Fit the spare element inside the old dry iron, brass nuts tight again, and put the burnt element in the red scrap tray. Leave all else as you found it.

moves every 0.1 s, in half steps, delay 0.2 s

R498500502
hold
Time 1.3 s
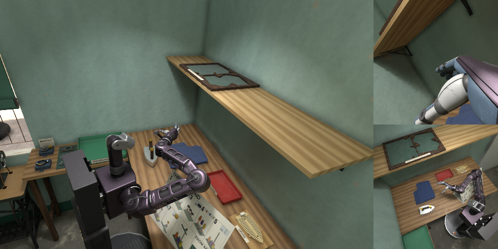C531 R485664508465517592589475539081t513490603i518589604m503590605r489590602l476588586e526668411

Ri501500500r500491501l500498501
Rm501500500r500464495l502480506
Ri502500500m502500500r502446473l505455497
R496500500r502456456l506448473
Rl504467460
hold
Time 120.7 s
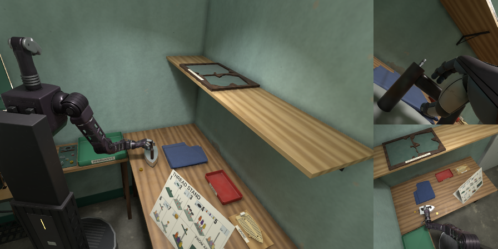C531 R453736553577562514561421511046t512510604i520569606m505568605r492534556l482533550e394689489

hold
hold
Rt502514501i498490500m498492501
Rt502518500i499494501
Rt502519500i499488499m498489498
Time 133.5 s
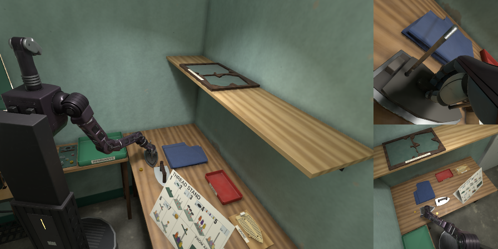C531 R453751551500600500597500523009t513531605i518552604m504552603r492534556l482533550e396689488

R498430498
R498426500
R498428500
R498432498
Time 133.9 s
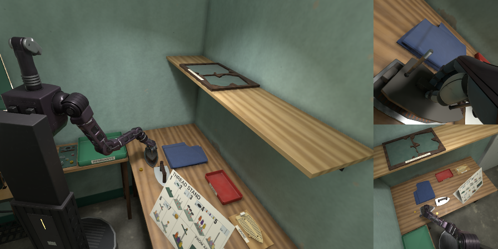C531 R453739551500600500597500523009t513531605i518552604m504552603r492534556l482533550e396690486

R498432498e512496497
R498432498
R498434500
R498442500e490500519
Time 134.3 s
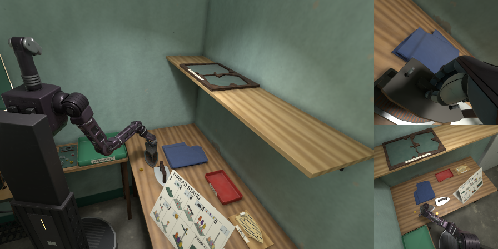C531 R453727551500600500597500523009t513531605i518552604m504552603r492534556l482533550e397689486

R498452500e470500532
R498470498e469500528
hold
hold
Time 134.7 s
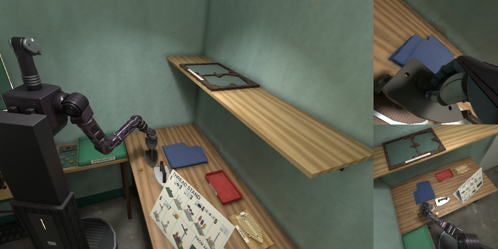C531 R453718552500600500597500523009t514531605i518552604m504552603r492534556l482533550e393689490

R498494498
hold
R490488503e489500511
R477480513500498500500e469498528
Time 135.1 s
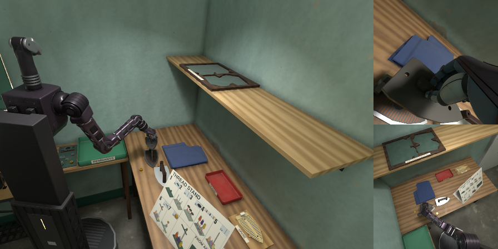C531 R453718552500600500597500523009t514531605i518552604m504552603r492534556l482533550e392689490

R459476529e453494542
R437478546502498502500e443490547
R422492558502498502500e448490538
R418512560e468494520
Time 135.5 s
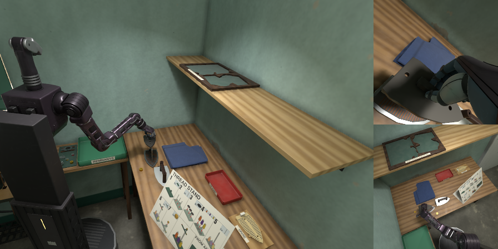C531 R446716557499600501597501524009t514531605i518552604m504552603r492534556l482533550e384688497

R426540553502496500500e489498505
R439564543502496502500e496500498
R446584537e498500500
R450590534502498502500e497496508
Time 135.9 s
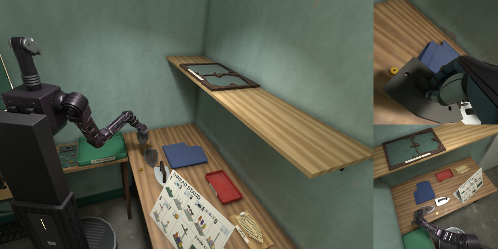C531 R432723568499600501597501526009t514531605i518552604m504552603r492534556l482533550e380688500

R450590534504498502500e504492514
R450586534504496502500e511488521
R459578527502498502500e511486529
R470566518502498502500
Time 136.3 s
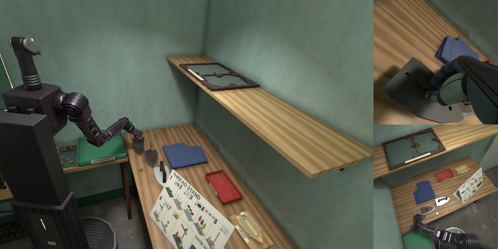C531 R422742575497600503596502528009t514531605i518552604m504552603r492534556l482533550e380686503

R481550510
R490532503
R498518498
R500512496
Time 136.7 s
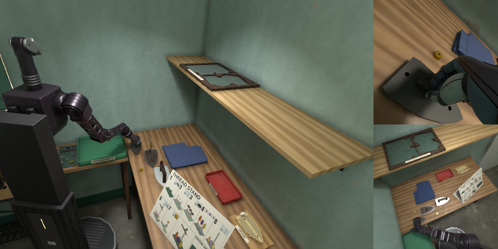C531 R418754578496600503596502529009t514531605i518552604m504552603r492534556l482533550e382683508

R500506498
R498500498
hold
R498500498
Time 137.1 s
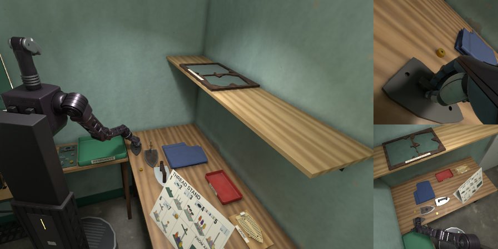C531 R418756578497600504596502529009t514531605i518552604m504552603r492534556l482533550e383682509

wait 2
R498504498t501516494i500492497m500493497
Rt500505498i500497499m500498499
Rt500499500i500501500m500501500
Rt500497500i500503500m500503500
Rt500496500i500505500m500505500
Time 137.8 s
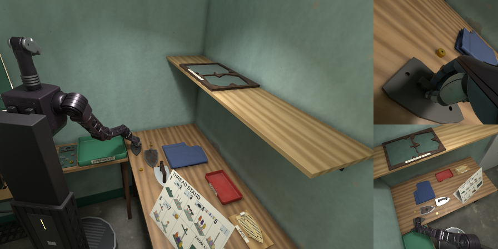C531 R418756578497600504596502529010t514530605i518552604m504552602r492534556l482533550e383682510

R498500498
Ri500501500m500501500
Rt500496500i500497501m500497501
R498496498t499495500i501498501m501498502
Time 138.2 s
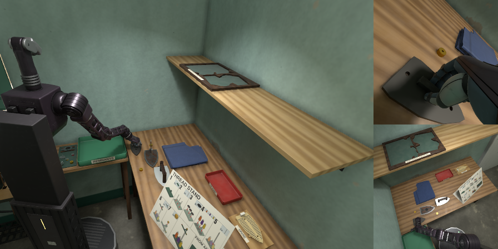C531 R418757578496600504596502529019t514526605i518557604m504557602r492534556l482533550e383682510

R498480500t499496500m501500502
R500462498500498498500t499498499i501501500
R504452498497490494500t500500499i501501500
R511456493492476487500i501501500
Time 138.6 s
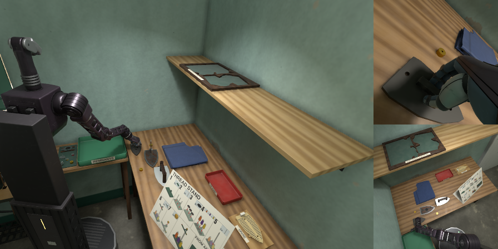C531 R418754578497600504596502529021t513521605i519555605m505555604r492534556l482533550e382684508

R519468490487460477500m500501500e522516463
R525482487484446470500e551516454
R526492485482440466500e571510451
R526494483482438466500e569506452
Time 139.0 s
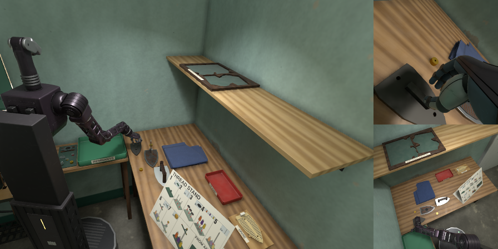C531 R421747577508600498588494547022t513522604i520556605m505556605r492534556l482533550e386687501

R526494483480440466500e559504453
R526494483482440466500e551502456
R526494483482440466500
R528494483482438466500
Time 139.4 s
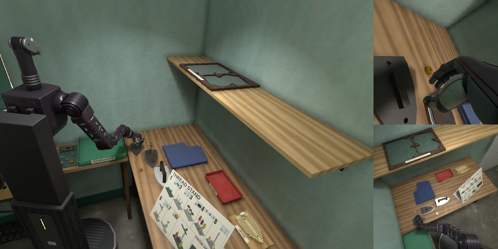C531 R428745574533594493559485580022t513522604i520556605m505556605r492534556l482533550e398688491

R530496482482438466500
R528500481482440468500
R524508483482442468500
R520514486482446470500
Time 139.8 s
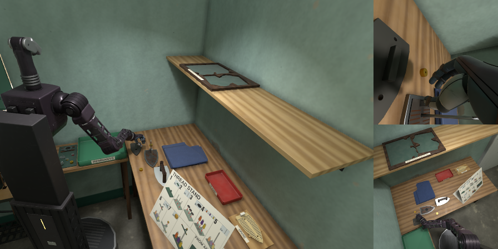C531 R434744570556583501517487598022t513522604i520556605m505556605r492534556l482533550e409685483

R517516488487458477500
R511512491492472485500
R504506496495486493500
hold
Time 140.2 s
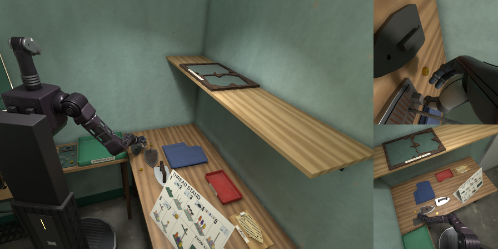C531 R439747568568572514482498598022t513522604i520556605m505556605r492534556l482533550e416682480

hold
hold
R510512503
R523524505
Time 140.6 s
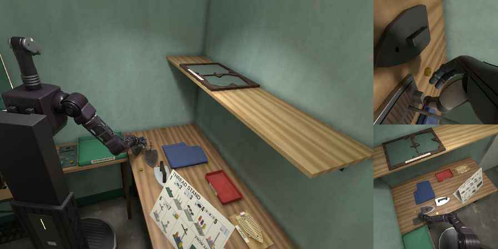C531 R439747568569571516478500598022t513522604i520556605m505556605r492534556l482533550e417682480

R527528505
R523524505
R519520504
R515518504
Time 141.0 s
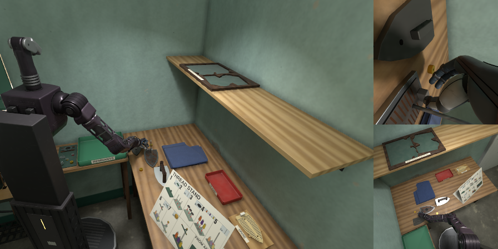C531 R444751569569571515478500598022t513522604i520556605m505556605r492534556l482533550e414682484

R508510501
R502504500
hold
hold
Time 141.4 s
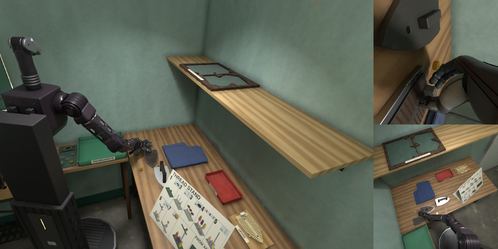C531 R446755569569571516478500598022t513522604i520556605m505556605r492534556l482533550e412683487

hold
hold
Rt499499501
R500498500
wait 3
Rt499506500i500496501m500496501
hold
Rt500506499i500495500m500496500
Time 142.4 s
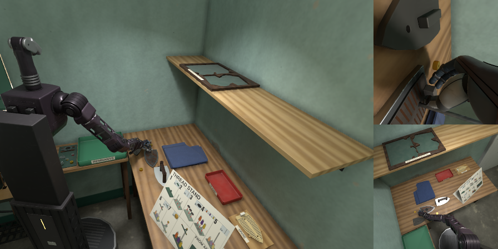C531 R447755570569571515478500598020t513523605i520556605m505556605r492534556l482533550e412683487

Rt500506500i500493500m500494500
Rt500501500i500493500
Rt500504499i499497499m500499499r500500499
Rt502513495i499495497m500497497r500500498l500500499
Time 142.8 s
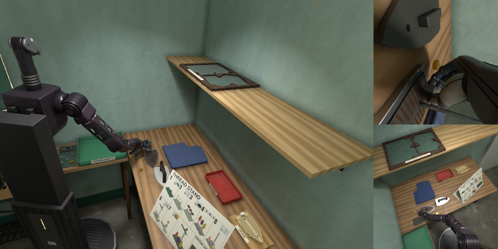C531 R447755570569571516478500598011t512527606i521550607m505551606r492534556l482533550e412683487

Rt503521492i498493496m500494496r500500497l500500498
Rt503521491i498490496m500492496l501500498
Rt502520492i498488496m500491496r500500498l501501498
Rr500500498l501501498
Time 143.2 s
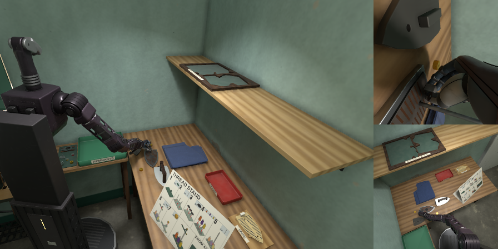C531 R447755569569571515478500598009t513529604i520551606m505551605r492534553l482533548e412683487

Rr500500498
Ri498489496r500500498l500500498
R498498500500500498500
R498492500498498496500r500500498l500500498
R498488500493498495500
R496486500489498493500r500501498l500500498
R496486502489500491500
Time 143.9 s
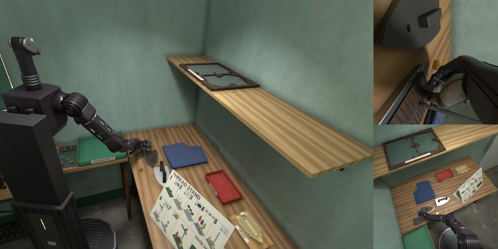C531 R447754569570570515478501597009t513529604i521550606m506550605r492534550l482534545e413682487

R496488502489500493500
R496488500491498495500
R498486500m499493497r500501499l500501500
R498484498498500498500
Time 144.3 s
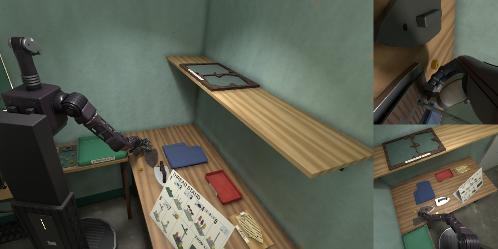C531 R447752570573568510477509597009t514529605i521550606m506550604r492535548l482534543e416681488

R496486498
R496486498
R498486500
R498486500
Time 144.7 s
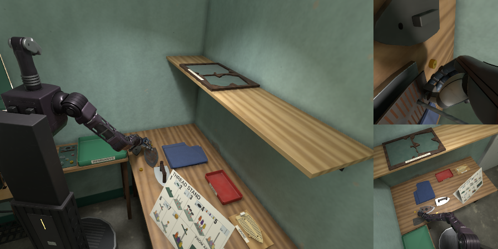C531 R446749570573567510477511597009t514529605i521551606m505550604r492535548l482535543e418680487

R498486498
R498486498
R498486500t499521492m500494498r499501499
R498486500
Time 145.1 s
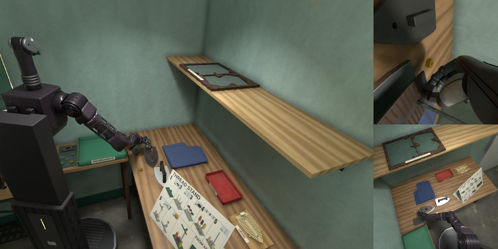C531 R446747570573567510477511597009t514529605i521551606m505550604r492535548l482535543e419679486

R498484500e516490498
R498484498
R498484500
R498486500
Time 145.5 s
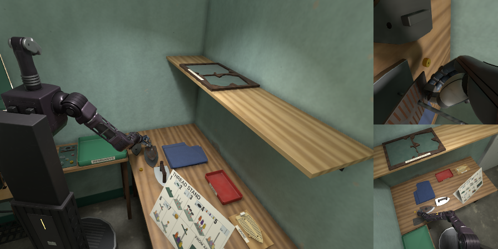C531 R446744569573567510477511597009t513529605i521551606m506550605r491536547l482535543e422677485

R498486500
R498486498
R498486498
R498486500
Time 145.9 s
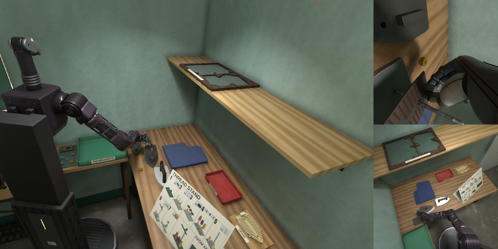C531 R446741570573567510477511597009t513529605i521550606m506550605r491536547l482535543e423676484

R498486500
R498486500
R498486498
R498484498
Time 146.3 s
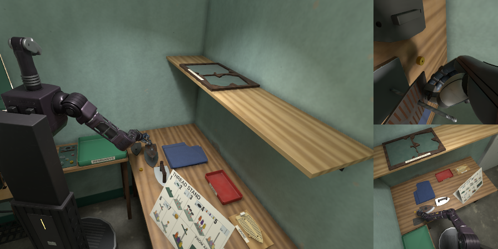C531 R446739570573567510477511597009t513529605i521550606m506550605r491536547l482535543e425676484

R498484498
R498486500
R498486500
R498486500
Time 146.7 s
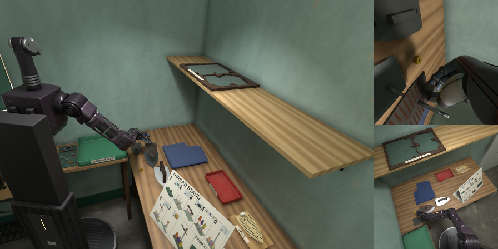C531 R446736569573567510477511597009t513529605i521550606m506550605r491536547l482535543e426675483

R498486498
R498486498
R498486500
R498486500
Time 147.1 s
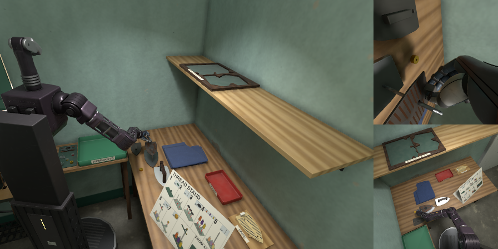C531 R446734569573567510477511597009t513529605i521550606m506550605r491536547l482535543e428673482

R498486500
R498486498
R498486500
R498486500
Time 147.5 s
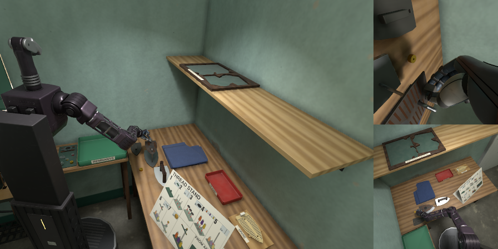C531 R446731570573567510477511597009t513529605i521550606m506550605r491536547l482535543e429673482

R498486500
R498486498
R498484498
R498486500
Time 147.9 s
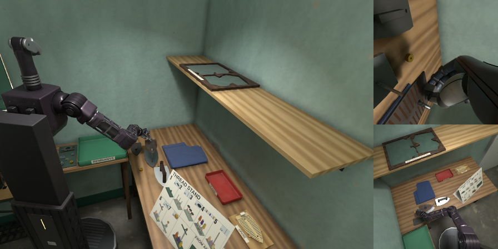C531 R446729570573567510477511597009t513529605i521550606m506550605r491536547l482535543e430671481

R498486500
R498486500
R500486498
R498486500
